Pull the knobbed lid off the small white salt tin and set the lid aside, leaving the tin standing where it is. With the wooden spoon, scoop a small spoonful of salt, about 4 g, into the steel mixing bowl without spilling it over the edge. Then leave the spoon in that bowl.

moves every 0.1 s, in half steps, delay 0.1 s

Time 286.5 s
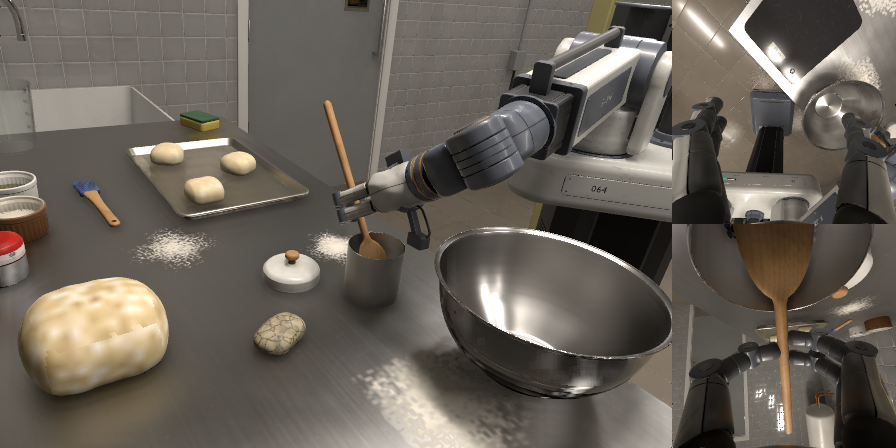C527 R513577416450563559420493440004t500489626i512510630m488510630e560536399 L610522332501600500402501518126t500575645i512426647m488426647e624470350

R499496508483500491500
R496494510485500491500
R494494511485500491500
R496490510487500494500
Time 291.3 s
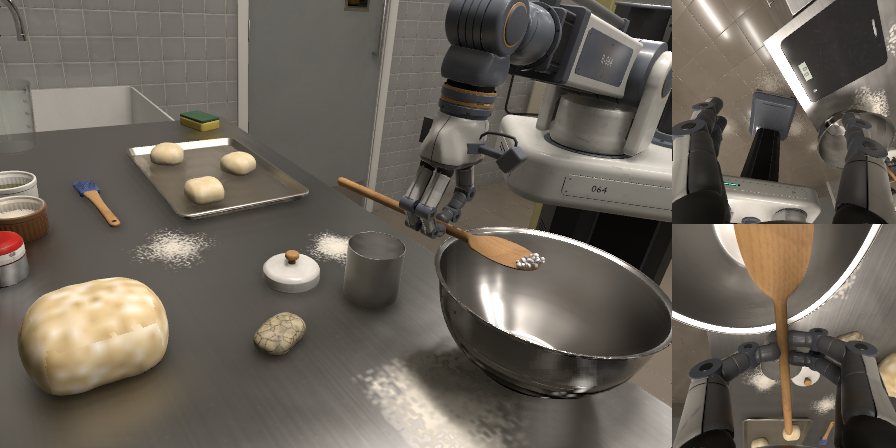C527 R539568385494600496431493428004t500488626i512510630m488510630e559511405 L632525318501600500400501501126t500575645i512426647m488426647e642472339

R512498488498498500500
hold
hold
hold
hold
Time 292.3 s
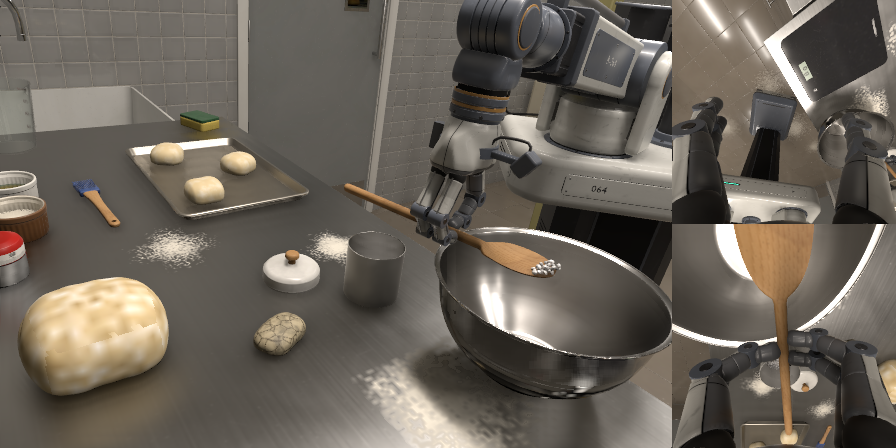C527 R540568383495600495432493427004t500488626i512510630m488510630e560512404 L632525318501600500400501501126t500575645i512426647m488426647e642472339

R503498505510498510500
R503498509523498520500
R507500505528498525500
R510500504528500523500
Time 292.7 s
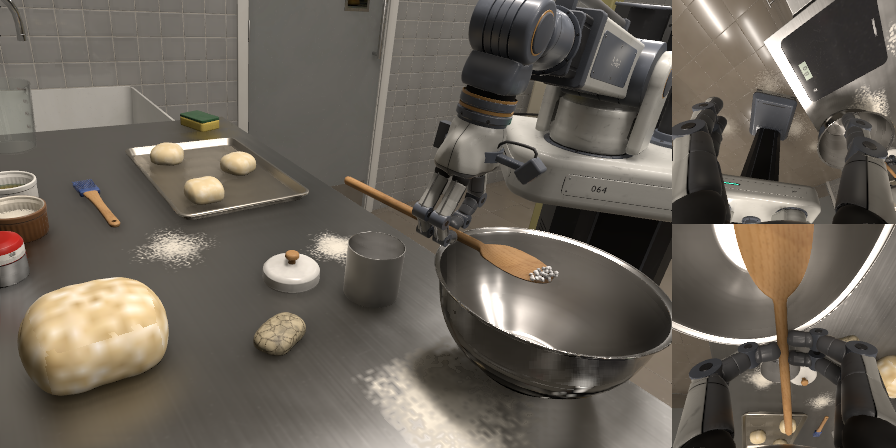C527 R540569384486599505433494426004t500488626i512510630m488510630e565513399 L632525318501600500400501501126t500575645i512426647m488426647e642472339

R512500502526500523500
R514500500526500523500
R516502499526500525500
R519504497526502525500
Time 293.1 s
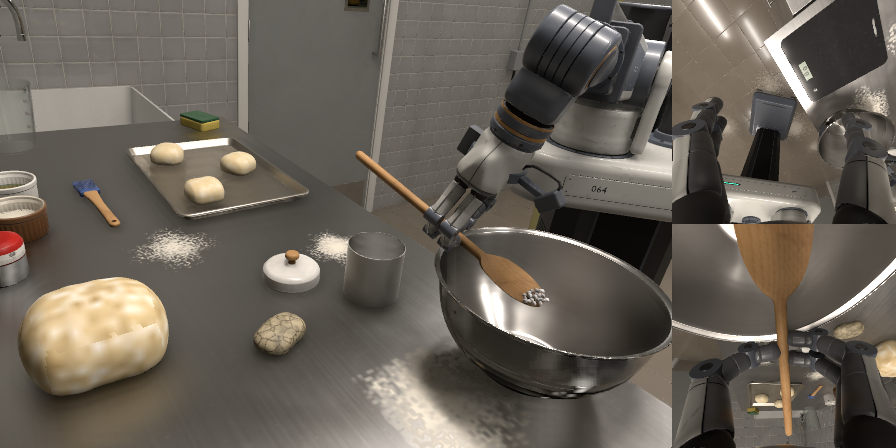C527 R542569385469592524434497425004t500489626i512510630m488510630e574517391 L632525318501600500400501501126t500575645i512426647m488426647e642472339

R521504496526502527500
R523506494526500527500
R524508492526500527500
R524508492526502525500
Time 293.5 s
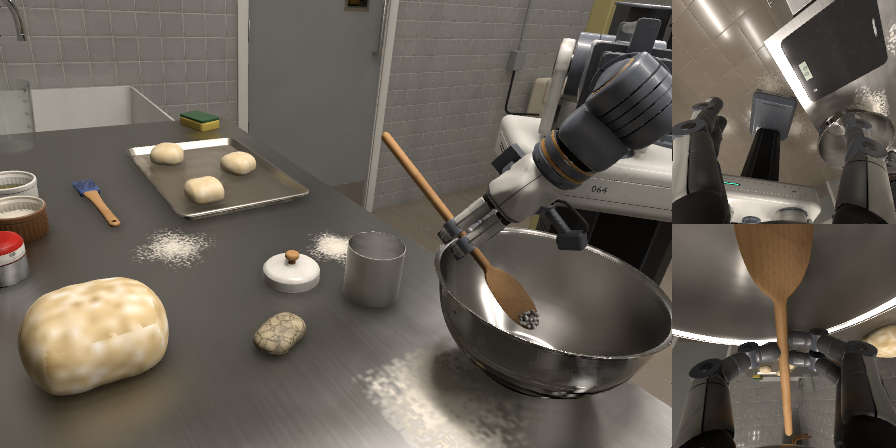C527 R546570384453579540434499425004t500489626i512510630m488510630e585524381 L632525318501600500400501501126t500575645i512426647m488426647e642472339

R524510492522502522500
R521510494519502518500
R517508495514502513500
R513504496508500510500
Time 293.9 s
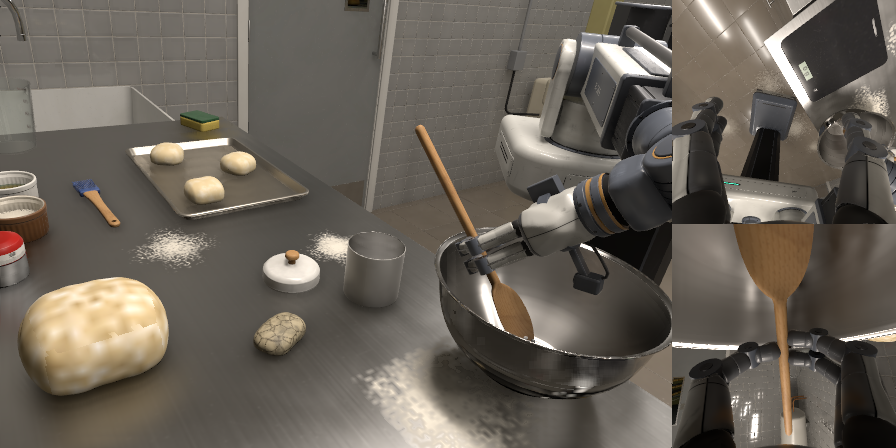C527 R550573382443563552433500426004t500489626i512510630m488510630e592533374 L632525318501600500400501501126t500575645i512426647m488426647e642472339

R508502499504500503500
R504502501
R502504502497500495500
R504508503493500495500
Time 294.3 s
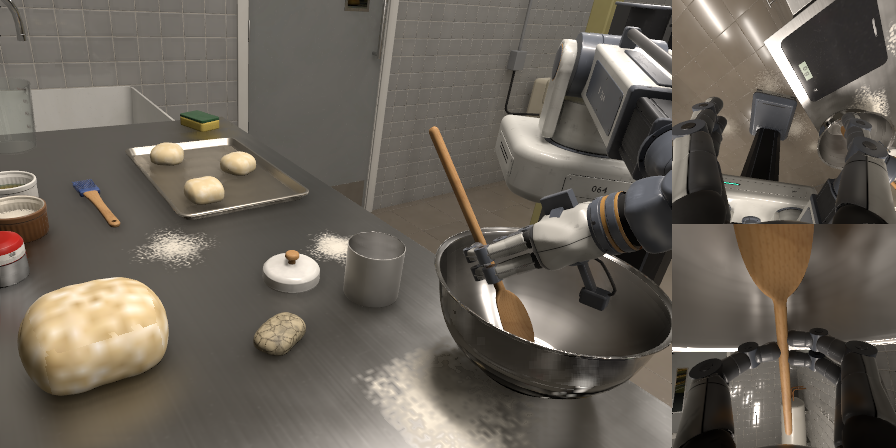C527 R551574381442561554432501426004t500489626i512510630m488510630e593534373 L632525318501600500400501501126t500575645i512426647m488426647e642472339

R506512501491500492500
R508516501490500490500
R510520500488500486500
R512526500485500483500
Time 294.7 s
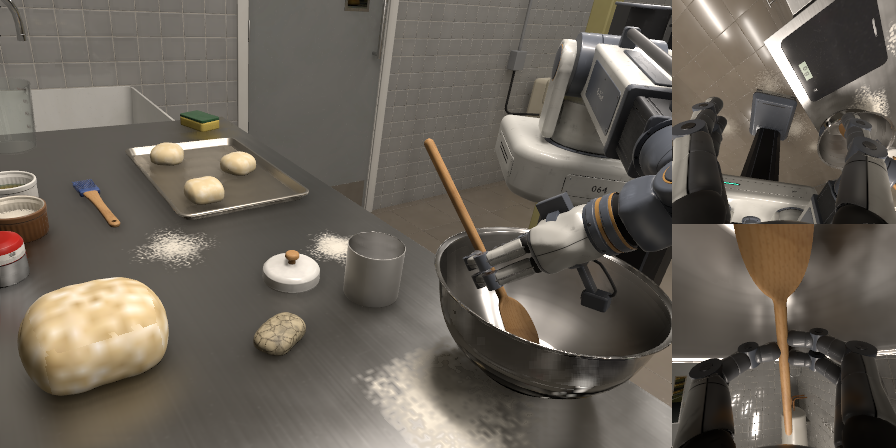C527 R552577381446568550433500426004t500489626i512510630m488510630e592534376 L632525318501600500400501501126t500575645i512426647m488426647e642472339

R514532498483502483500
R514532498483502483500
R508520499488500488500
R504506501
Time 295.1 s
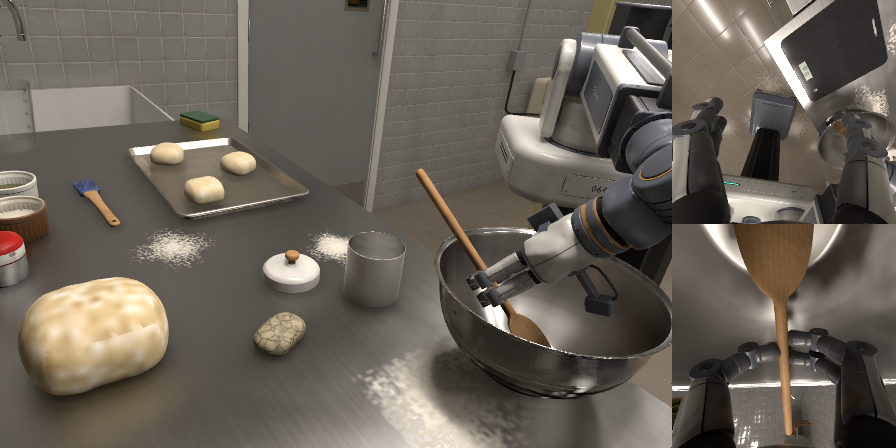C527 R555584381455579542432500427004t500489626i512510630m488510630e590534379 L632525318501600500400501501126t500575645i512426647m488426647e642472339

hold
hold
hold
hold
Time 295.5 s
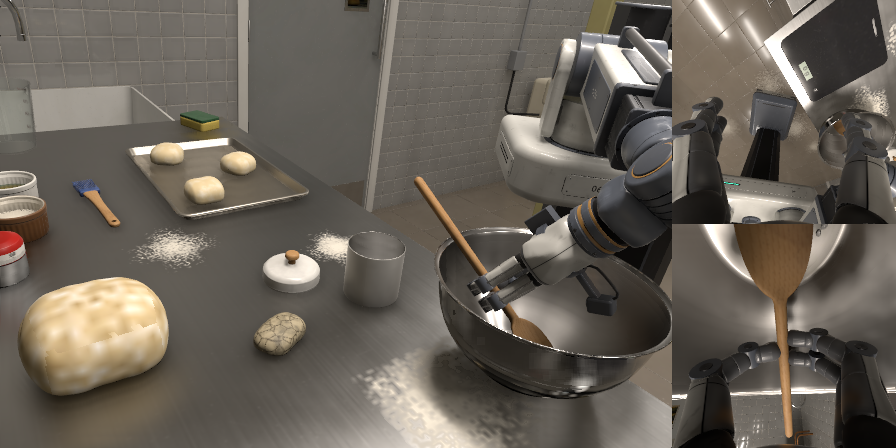C527 R555584380456580541432500426004t500489626i512510630m488510630e590534380 L632525318501600500400501501126t500575645i512426647m488426647e642472339

Rt500512493i500487492m500487492
Rt500505497i500494497m500494497
Rt500499500i500500501m500500501
Rt500498500i500502500m500502500
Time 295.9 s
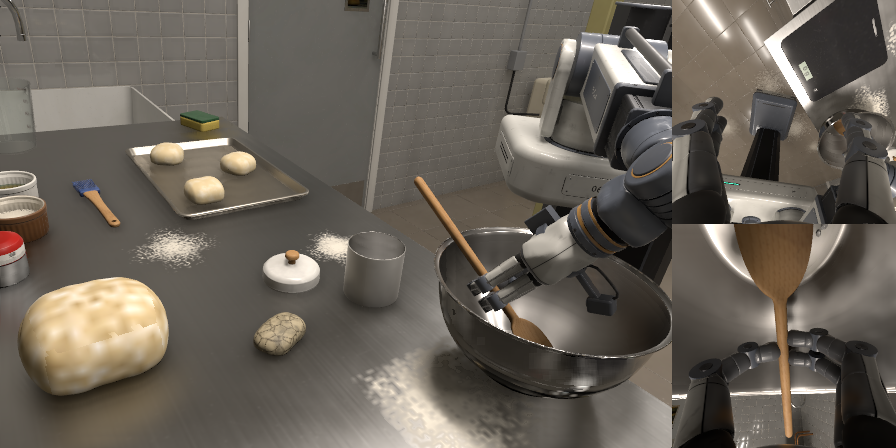C527 R555584380456580541432500426005t500488626i512510630m488510630e590534380 L632525318501600500400501501126t500575645i512426647m488426647e642472339

Rt500498500i500503500m500503500
Rt500497500i500504499m500504499
Rt500491502i500510500m500509500
Ri500508500
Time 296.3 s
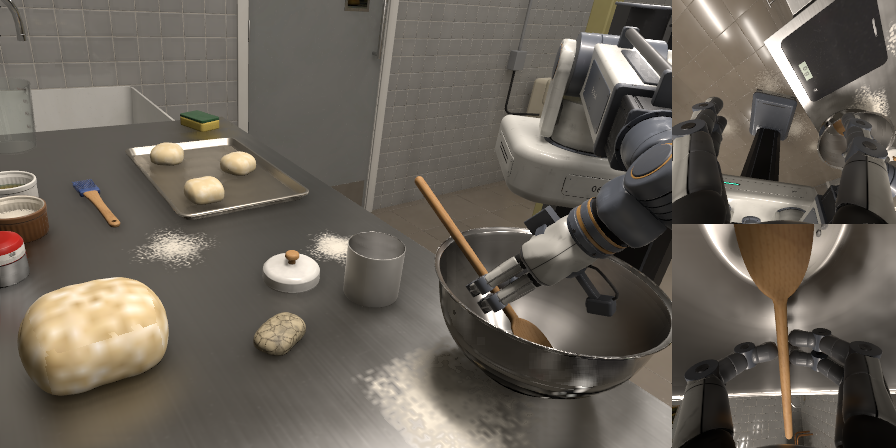C527 R555585380456580541432500426013t500484627i512514630m488514630e590534380 L632525318501600500400501501126t500575645i512426647m488426647e642472339

Rt500495502
hold
Rt500500501
hold
hold
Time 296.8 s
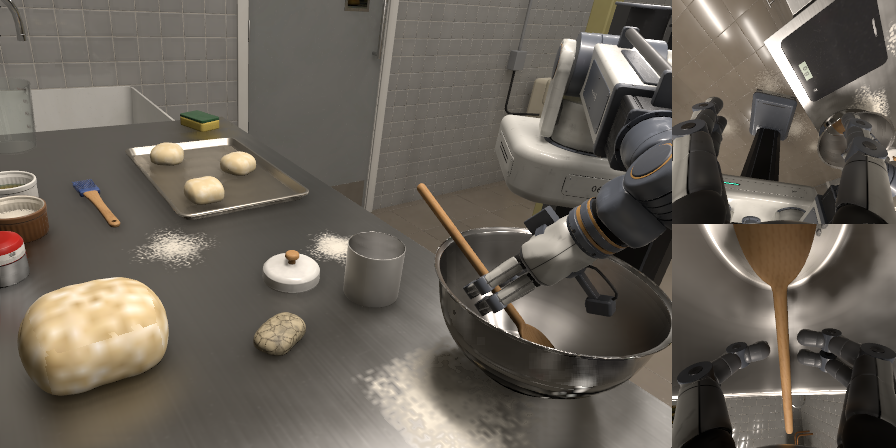C527 R555585380456580541432500426026t500478629i512521630m488521630e590534380 L632525318501600500400501501126t500575645i512426647m488426647e642472339

R504488499
R509474495
R512460492
R514450490498500498500t500498500i500503500m500503500
R509436494493500493500t500489500i500511500m500511500
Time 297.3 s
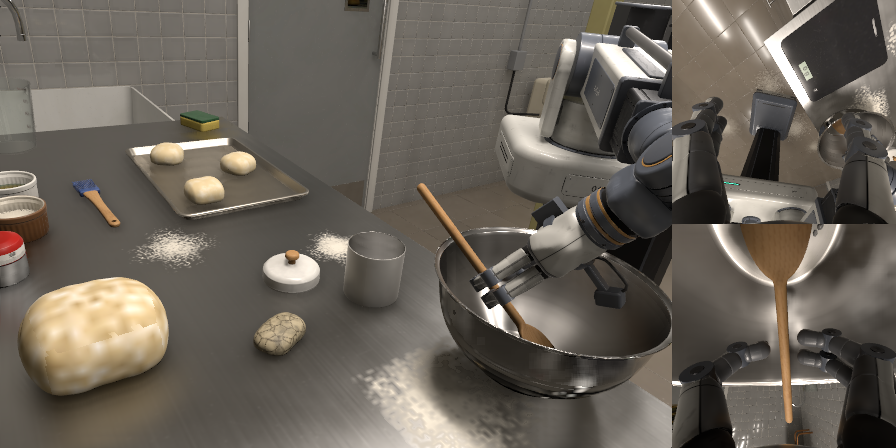C527 R557579379456580541432500426026t500478629i512521630m488521630e591528378 L632525318501600500400501501126t500575645i512426647m488426647e642472339

R502424500488500488500t500486506i500519511m500519511
R492412509481500480500t500484512i500514511m500514511
R490404512478500476500t500491510
R489402514478502476500i500504503m500503503
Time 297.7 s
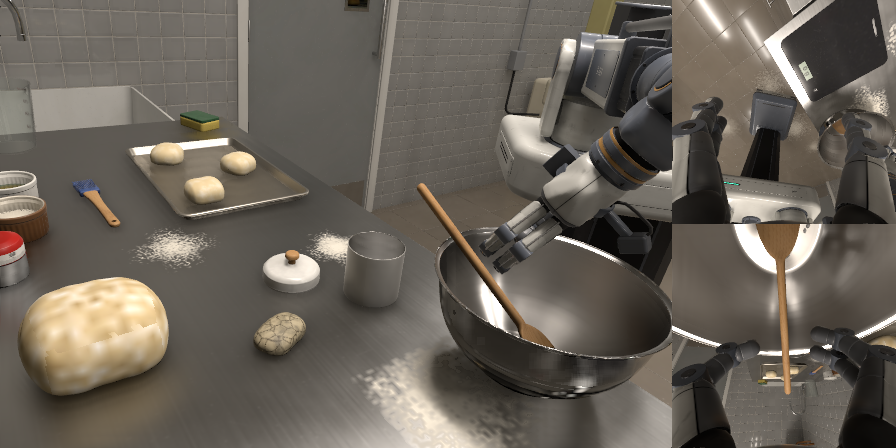C527 R557563379465588532432500426060t500461638i512538640m488538640e586510384 L632525318501600500400501501126t500575645i512426647m488426647e642472339

R490408512480500476500i500502502m500502502
R492428509483500481500
R495452507488500488500
R497474504
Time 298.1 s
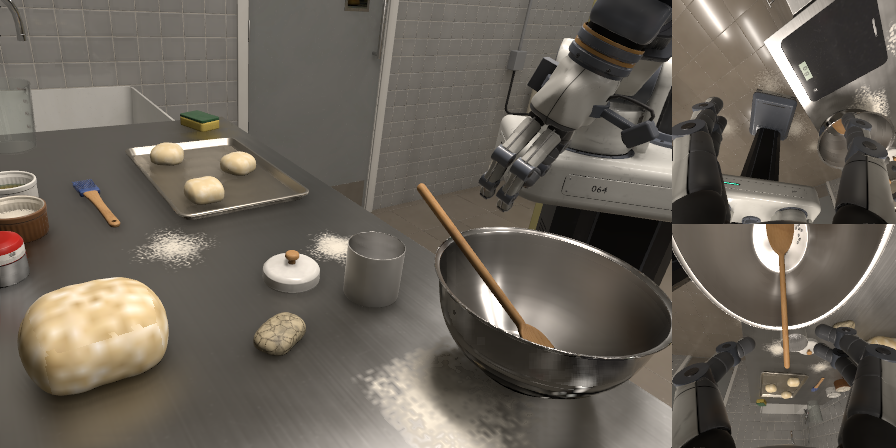C527 R555546380479596519432500426064t500460641i512541643m488541643e578495391 L632525318501600500400501501126t500575645i512426647m488426647e642472339

R499490504498500498500t500498500
hold
hold
R500496500
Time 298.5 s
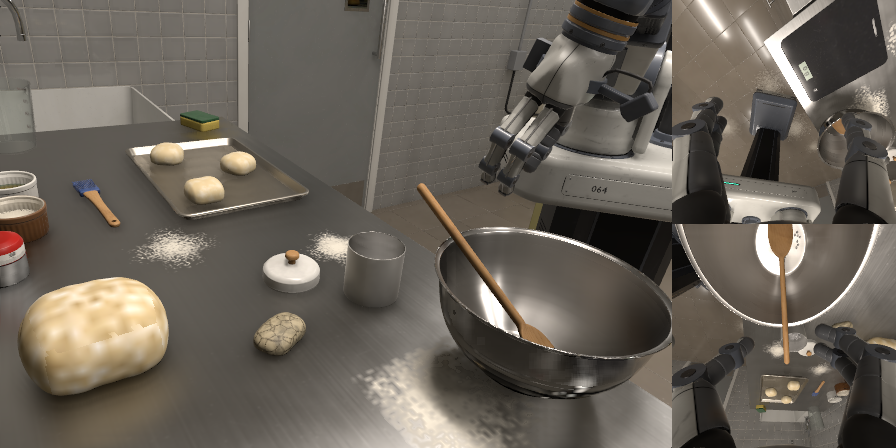C527 R555545381481597517432500426066t500458641i512541643m488541643e578494391 L632525318501600500400501501126t500575645i512426647m488426647e642472339

hold
hold
R502498502
hold
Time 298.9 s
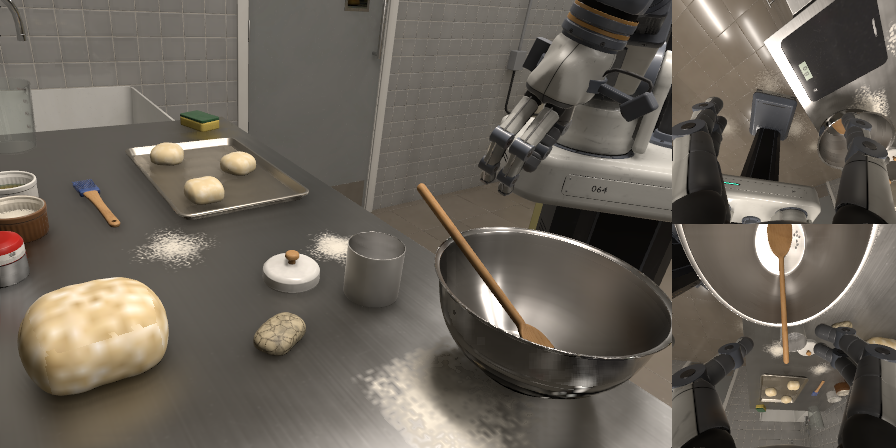C527 R555544381481597517432500426066t500458641i512541643m488541643e577494391 L632525318501600500400501501126t500575645i512426647m488426647e642472339

hold
hold
hold
hold
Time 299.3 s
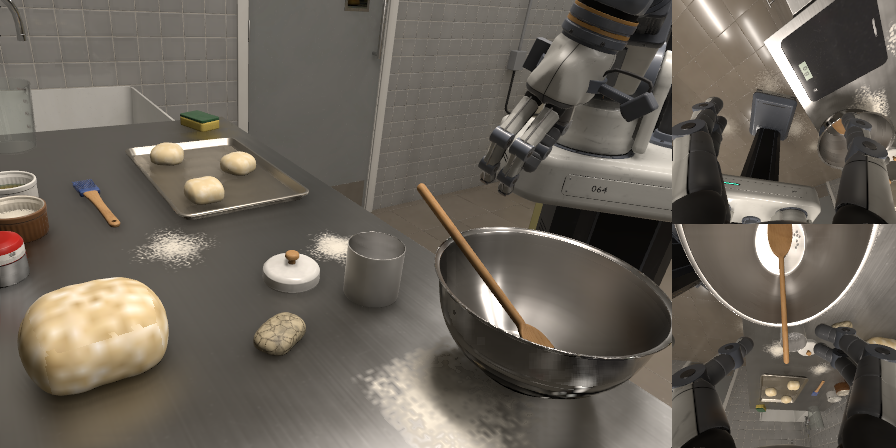C527 R555544381481597517432500426066t500458641i512541643m488541643e578494391 L632525318501600500400501501126t500575645i512426647m488426647e642472339

hold
hold
hold
hold
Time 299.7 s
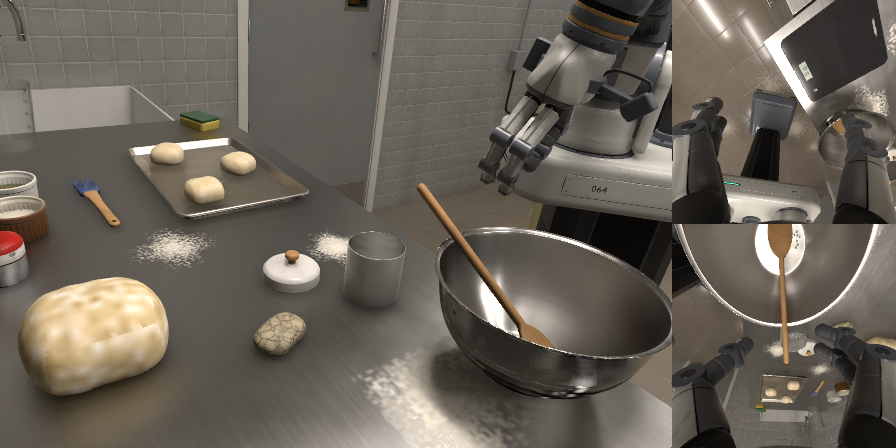C527 R555545381481597517432500426066t500458641i512541643m488541643e578494391 L632525318501600500400501501126t500575645i512426647m488426647e642472339

done
